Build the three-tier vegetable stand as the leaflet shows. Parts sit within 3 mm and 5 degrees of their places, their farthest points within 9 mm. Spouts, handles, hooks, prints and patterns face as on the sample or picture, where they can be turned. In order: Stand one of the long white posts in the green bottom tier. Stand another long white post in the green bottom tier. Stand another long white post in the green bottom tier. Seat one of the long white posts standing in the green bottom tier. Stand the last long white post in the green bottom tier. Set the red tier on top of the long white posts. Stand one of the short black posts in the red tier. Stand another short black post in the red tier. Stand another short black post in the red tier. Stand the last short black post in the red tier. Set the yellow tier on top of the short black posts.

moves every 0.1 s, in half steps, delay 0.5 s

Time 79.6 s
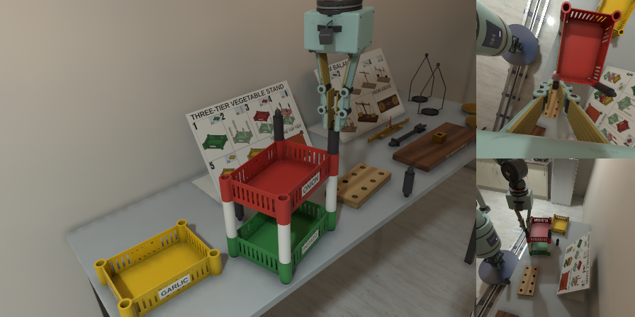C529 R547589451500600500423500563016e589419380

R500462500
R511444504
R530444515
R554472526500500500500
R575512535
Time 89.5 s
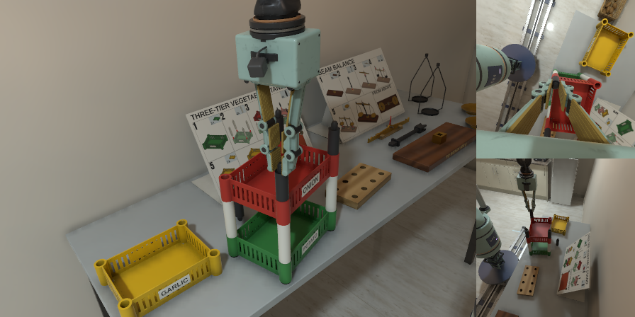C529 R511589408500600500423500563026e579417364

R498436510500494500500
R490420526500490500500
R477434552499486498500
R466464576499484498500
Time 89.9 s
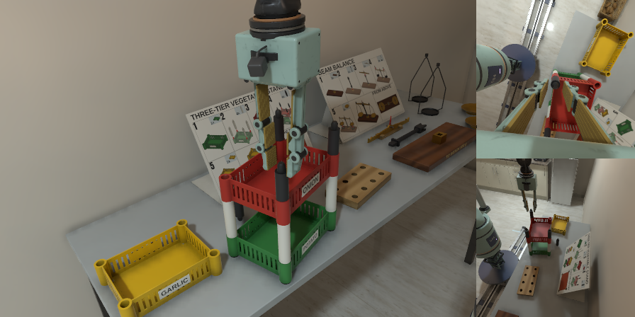C529 R511588408500600500423500563042e579417364

R457504596499484498500
R457530602502484499500
R457544599503484500500
R459554595503484500500
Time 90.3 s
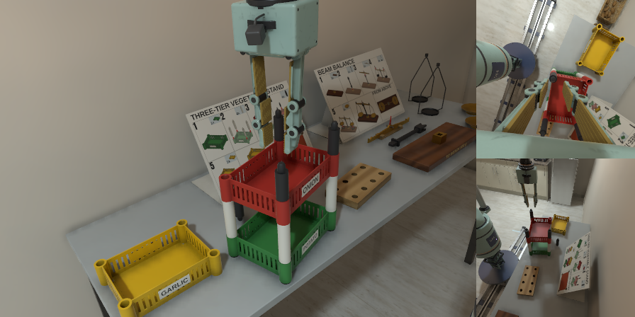C529 R510575412499600500420499559042e586416360

R460560594504484502500
R459564592506484501500
R462566590507484502500
R464572586504484502500
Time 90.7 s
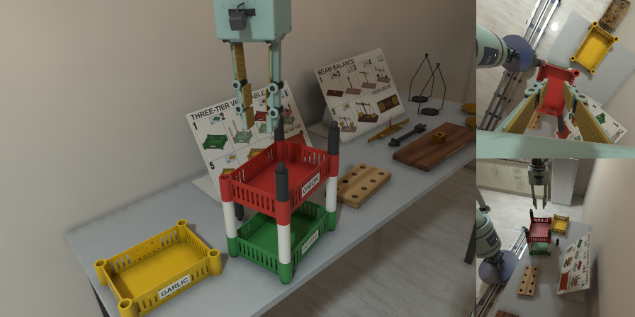C529 R502576430500600498413501550042e577419370

R468582575504484502500
R471594562505484503500
R480604545505484503500
R490610532505484503500
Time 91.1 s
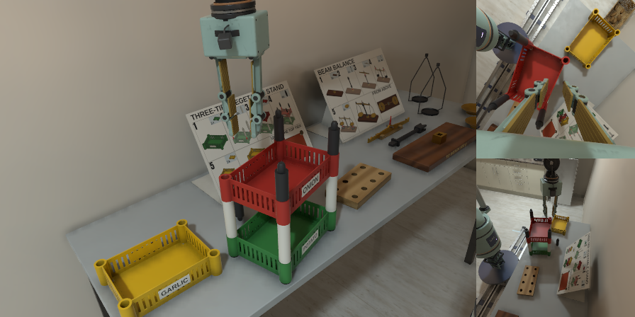C529 R493587449501600498408502539042e562427387

R492612519504484502500
R496610511504486502500
R498594504504488502500
R500568500504490502500
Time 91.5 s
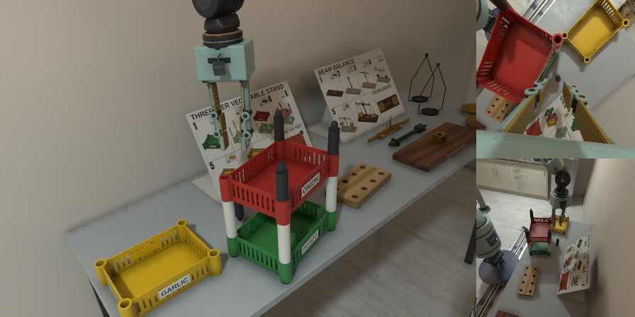C529 R487605464501600498404501528042e549438403

R500540500
hold
R500504500501500502500
hold
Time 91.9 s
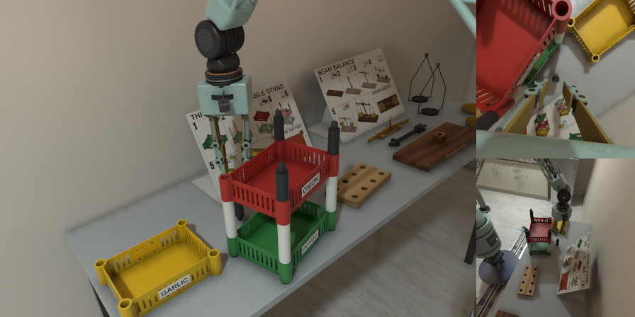C529 R486627468501600499402501518042e539449415

hold
R502514499
R502524499
R502534499
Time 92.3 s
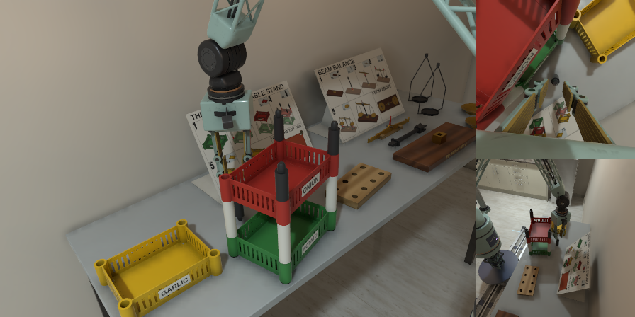C529 R486635468500600500401500515042e534454419

R502532499
R500526497
R498516501
hold
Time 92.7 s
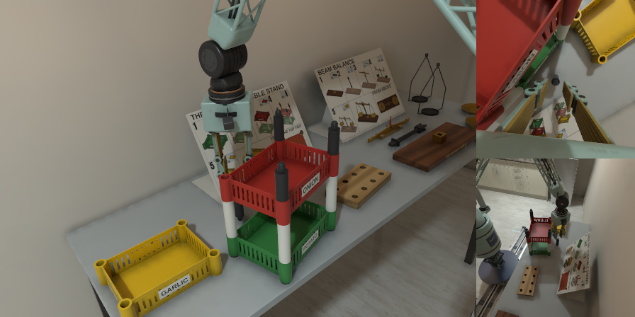C529 R486636467500600500401500515042e534454419

R500502500
hold
hold
R500500500500500500460
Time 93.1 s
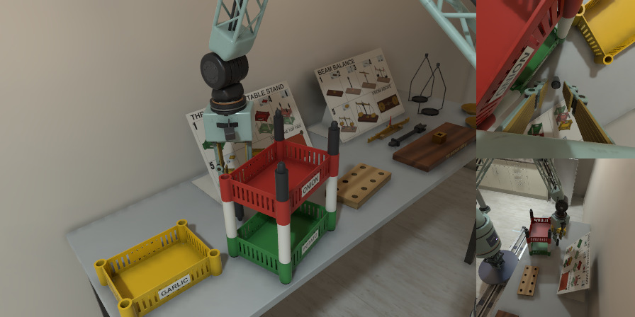C529 R486642467500600500401500515042e531458422

R500500500500500500460
R500500500500500500460
R500500500500500500462
hold
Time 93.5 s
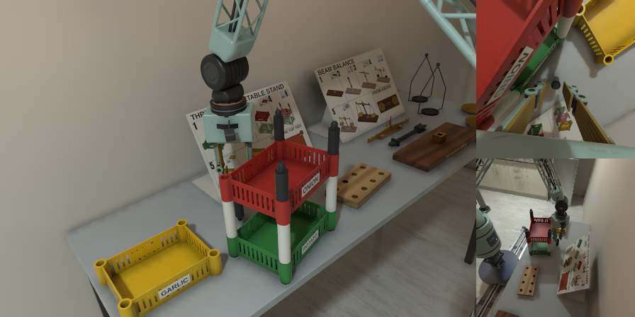C529 R486643467500600500401500515042e531458422

hold
R500496500
R500474500
R499446498
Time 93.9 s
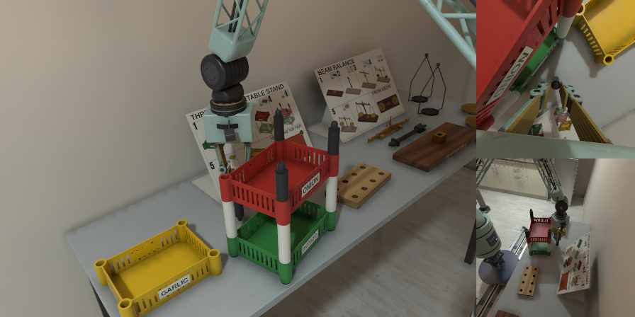C529 R486643467500600500401500515018e531458422

R499414493
R499396486
R498386478
R496388473
